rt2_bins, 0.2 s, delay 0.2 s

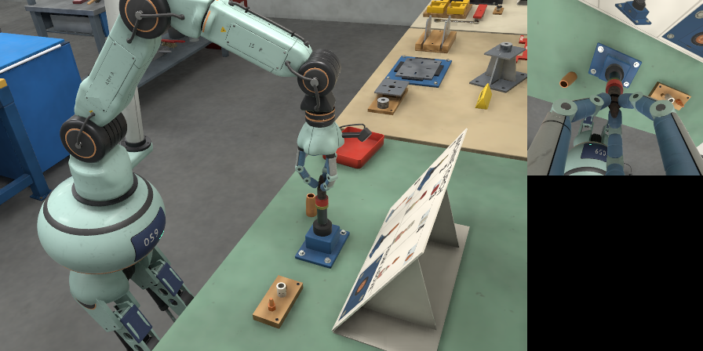R 529 51 189, -1 -1 -100, -21 -98 1, 11, tips 0 -15 146, 11 7 146, -12 7 146. Base. Camera 802 -795 803, -36 75 -55, 92 38 -9

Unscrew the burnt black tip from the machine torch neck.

0 128 128 128 129 128 212 255 128 128 128 128 128 128 128 128 128 128 128 128
